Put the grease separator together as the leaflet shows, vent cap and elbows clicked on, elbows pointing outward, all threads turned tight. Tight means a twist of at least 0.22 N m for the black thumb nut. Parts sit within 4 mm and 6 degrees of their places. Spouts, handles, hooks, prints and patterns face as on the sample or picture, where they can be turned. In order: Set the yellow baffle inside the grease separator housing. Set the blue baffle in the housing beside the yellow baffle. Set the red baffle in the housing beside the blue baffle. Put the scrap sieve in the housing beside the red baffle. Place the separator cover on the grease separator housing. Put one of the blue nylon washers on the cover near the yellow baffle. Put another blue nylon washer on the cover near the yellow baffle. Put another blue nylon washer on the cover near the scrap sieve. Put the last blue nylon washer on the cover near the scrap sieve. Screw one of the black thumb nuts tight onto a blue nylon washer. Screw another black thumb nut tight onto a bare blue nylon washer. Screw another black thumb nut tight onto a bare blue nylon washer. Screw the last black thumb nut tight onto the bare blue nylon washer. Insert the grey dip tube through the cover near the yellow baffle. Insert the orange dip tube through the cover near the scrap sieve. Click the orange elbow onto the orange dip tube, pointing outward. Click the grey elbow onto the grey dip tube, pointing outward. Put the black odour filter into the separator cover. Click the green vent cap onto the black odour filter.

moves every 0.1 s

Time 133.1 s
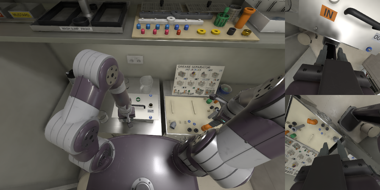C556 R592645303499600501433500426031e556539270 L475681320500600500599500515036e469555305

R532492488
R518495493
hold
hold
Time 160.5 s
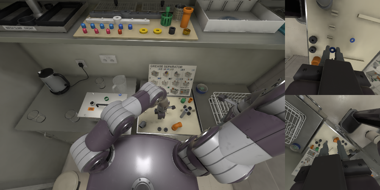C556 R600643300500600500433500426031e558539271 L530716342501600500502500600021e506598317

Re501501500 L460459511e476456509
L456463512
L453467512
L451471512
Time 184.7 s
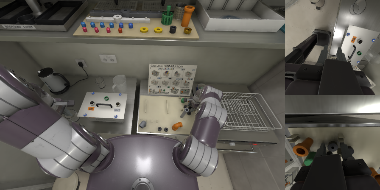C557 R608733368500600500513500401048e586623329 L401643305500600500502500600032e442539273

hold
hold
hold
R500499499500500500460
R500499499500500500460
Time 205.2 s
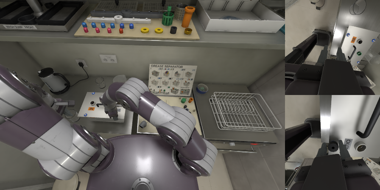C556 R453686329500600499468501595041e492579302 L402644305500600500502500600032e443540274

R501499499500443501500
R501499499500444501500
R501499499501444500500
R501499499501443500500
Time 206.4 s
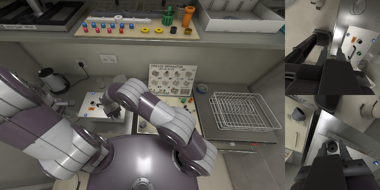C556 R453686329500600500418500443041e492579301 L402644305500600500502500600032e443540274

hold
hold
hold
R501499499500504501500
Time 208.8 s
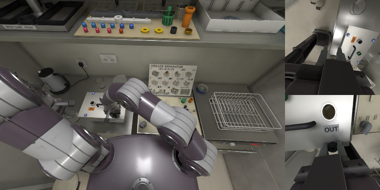C557 R452686329499600501600501493031e493579301 L402644305500600500502500600032e443540273

R502500496499556499500
R502500496499556499500
R501500496499557500500
R501500496499557500500
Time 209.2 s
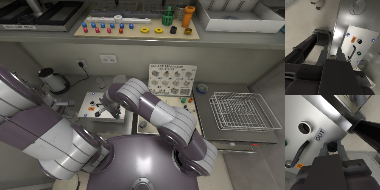C557 R453686329500600501563501422031e492579301 L402644305500600500502500600032e443540273

R501500497499556500500
R501500497499556500500
R500500497499556500500
R500500497499552500500
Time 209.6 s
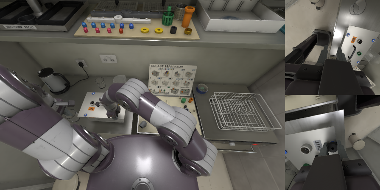C557 R453686329500600501497501400031e492579301 L402644305500600500502500600032e443540273

R500500498499534501500
R500500498499513501500
hold
R500500498499500501500
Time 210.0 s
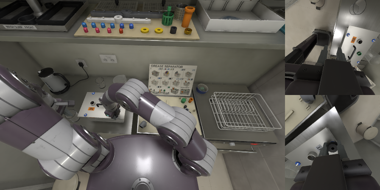C556 R453686329501600501457501410031e492579301 L402644305500600500502500600032e443540274

hold
R500500498499499501510
hold
hold
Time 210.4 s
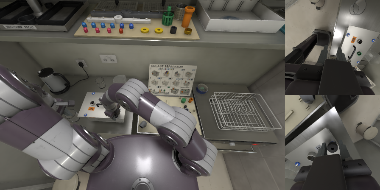C556 R453687329500600500457501410041e492579301 L402644305500600500502500600032e443540274

hold
R501499500500496500500
R502499500500477500500
R501499499500457500500
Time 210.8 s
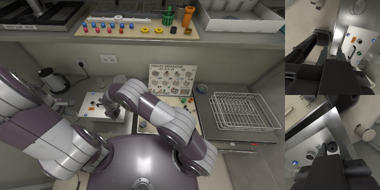C556 R453687329500600500470500405041e492579301 L402644305500600500502500600032e443540274

R501499499500446501500
R501499499500444501500
R501499499500443500500
R501499499500443500500
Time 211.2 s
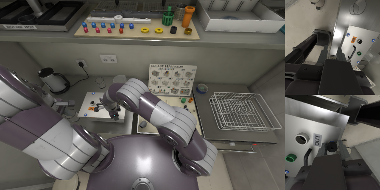C556 R453686329500600500547500412041e492579301 L402644305500600500502500600032e443540274

R501499499500443500500
R502499499500444500500
R502500499500443500500
R501500499500443500500
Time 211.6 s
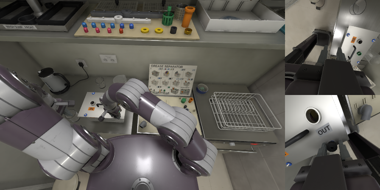C556 R453686329500600500597500475041e493579301 L402644305500600500502500600032e443540274

R501499500500444500500
R501499500500444500500
R501499500500443500500
R501499499500443500500
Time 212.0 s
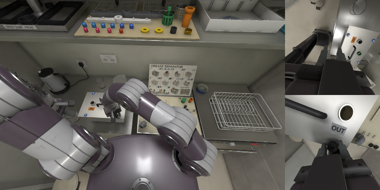C556 R453686329500600500589500545041e493579301 L402644305500600500502500600032e443540274

R501499499500444500500
R502499499500443500500
R502500499500443500500
R501500499500443500500
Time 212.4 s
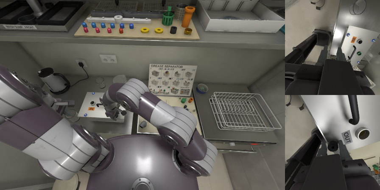C556 R453686329500600500518500598041e493579301 L402644305500600500502500600032e443540274

R501499500500444500500
R501499500500443500500
R501499499500444500500
R501499499500443501500
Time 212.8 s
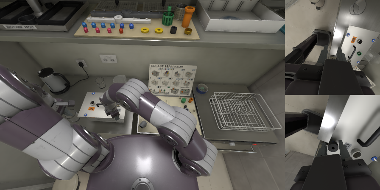C556 R453686329500600500449500586041e492579301 L402644305500600500502500600032e443540274

R501499499500443501500
R501499499500443500500
R501499499500443500500
R501499500500443500500
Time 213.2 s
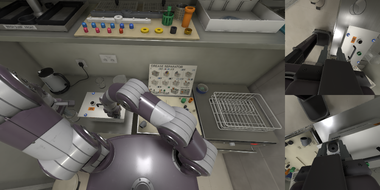C556 R453686329500600500402500520041e492579301 L402644305500600500502500600032e443540274

R501500500500444501500
R501500499500448501500
R501499499500466500500
hold
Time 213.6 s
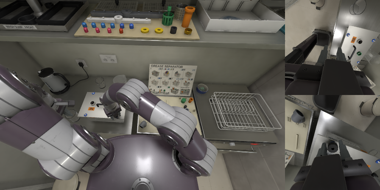C556 R453686329500600500417500444041e492580301 L402644305500600500502500600032e443540274

hold
hold
R501499499500500501460
hold
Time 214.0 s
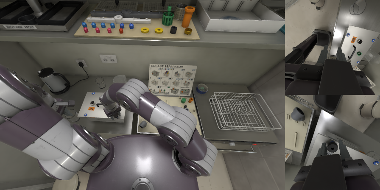C556 R453686329500600500418500443031e493579301 L402644305500600500502500600032e443540274

hold
hold
R501499499500513500500
R501500499500534500500
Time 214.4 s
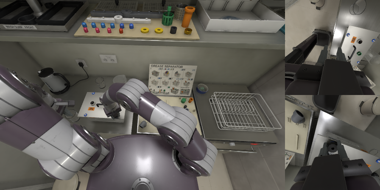C556 R453686329500600500414500448031e493579301 L402644305500600500502500600032e443540274

R501500499500550500500
R501500499500556499500
R502500499500557499500
R502500499500557499500
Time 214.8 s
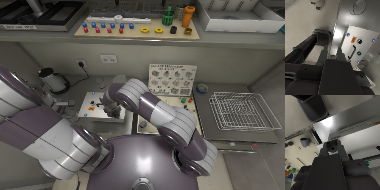C556 R452686329499600500405499532031e493579301 L402644305500600500502500600032e443540274

R502500499500557499500
R503500499500557499500
R503500499500557499500
R503500499499556499500
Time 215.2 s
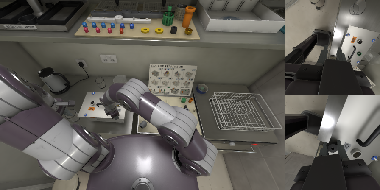C556 R453686329499600500451499587031e493579301 L402644305500600500502500600032e443540274

R503500498499556499500
R503500498499557499500
R503500498499557499500
R503500497499557500500
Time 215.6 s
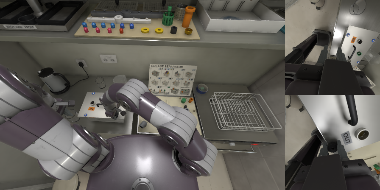C557 R452686329500600501540499592031e493579301 L402644305500600500502500600032e443540273

R503500497499557500500
R503500497499557500500
R503500497499557500500
R503500496499557500500
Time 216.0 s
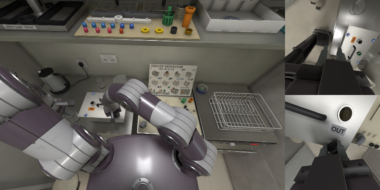C557 R453687329500600501590499543031e493580301 L402644305500600500502500600032e443540273

R502500496499557500500
R502500496499557500500
R502500496499557501500
R501500496499557501500
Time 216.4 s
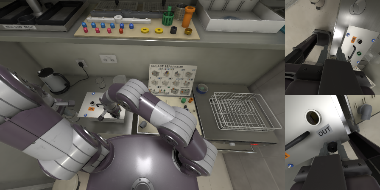C557 R453687329501600500593500462031e492580301 L402644305500600500502500600032e443540273

R501500496500545501500
R501500497500523500500
hold
hold
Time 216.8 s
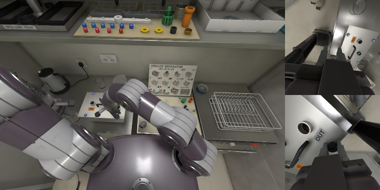C557 R453687329500600500571500430031e492580301 L402644305500600500502500600032e443540273

hold
R501500497499502500511
hold
hold
hold
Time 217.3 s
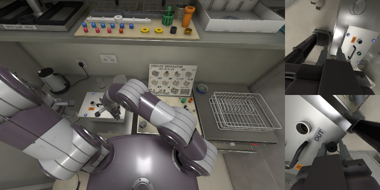C556 R453687329500600500570500429042e492580301 L402644305500600500502500600032e443540274

hold
hold
hold
hold
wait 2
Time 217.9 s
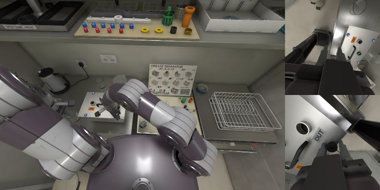C556 R453687329500600499570499428042e492580301 L402644305500600500502500600032e443540274

R501487500 L501499499500500500516
R503474500 L503500499
R511464499 L513504500
R522460497e510484496 L526510501e504496502
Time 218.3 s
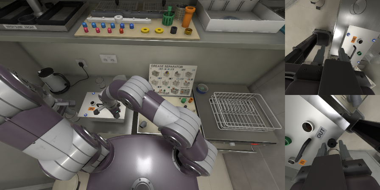C557 R453680329500600500570500428042e496573300 L403644305500600500502500600048e444540273

R536463495 L539515503e505495503
R547469493e519481493 L548519504e507498504
R554478492 L551521504
R556484491 L551522503
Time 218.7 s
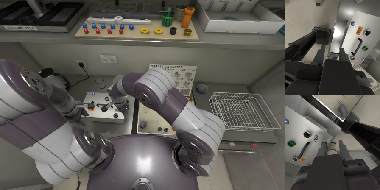C556 R471666327500600500570500428042e510561295 L421653308500600499502501600048e446540275

R557487490 L551521504
R557489490500500499500 L552521504
R557490490 L552522504
R557491490 L552522504
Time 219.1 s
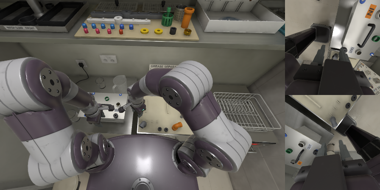C556 R494661323499600500570501428042e525552289 L442663310499600500502501600048e450542281

R558491489 L552521504
R557491489 L552521504
R557491488 L552521504
R557490488 L552522504
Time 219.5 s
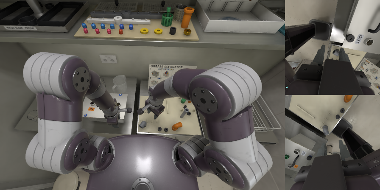C556 R514658320499600500570501428042e538546281 L460671311499600500502500600048e459547293

R557490488 L552522504
R556491488 L553522505
R555491488 L552521504
R556490488 L552522504
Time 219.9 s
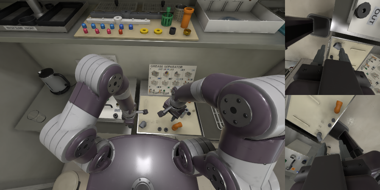C556 R540654315499600500570501428042e546542271 L483681314499600500502500600048e475556300

R556491488 L551522504
R556491488 L551522504
R555491487 L552522504
R555490487 L551522504
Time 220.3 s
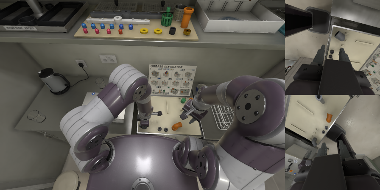C556 R564650310499600500570501428042e549540267 L504691316498600500502500600048e491566302

R555490487 L550523504500500498500
R555491487 L548526504
R555491486 L546530505
R553491486 L542534504
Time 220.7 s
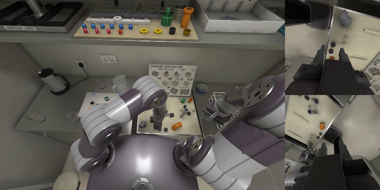C556 R584647305499600500570501428042e553540269 L522700318499600500502500600048e504579303

R544492487 L533539503
R532494489 L523543502
R517497493 L512539502
R505498497500500499500 L504531500
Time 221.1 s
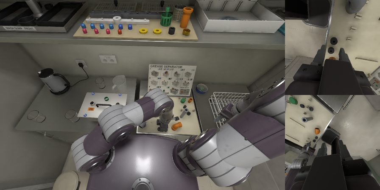C556 R600644301499600500570500428042e558540271 L534717319499600500502500600048e512597304

L499517500
L499506500500500499500
hold
hold
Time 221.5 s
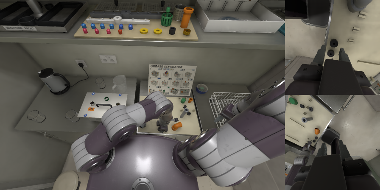C556 R601644300500600500570500428042e559540271 L535723320500600500502500600048e513601304

hold
hold
R497499500
R496499500
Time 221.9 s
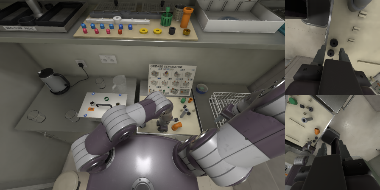C556 R601644300500600500570500428042e558540271 L535723320500600500502500600048e513601304

hold
hold
hold
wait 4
Re497505498 L495507502
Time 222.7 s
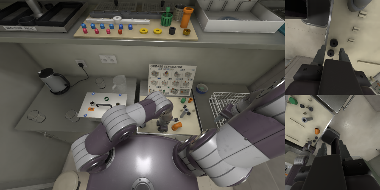C556 R600644301500600500570500428042e558540271 L535723320500600500502500600048e513601305

L492516503
L493520502
L497519501
L499519500
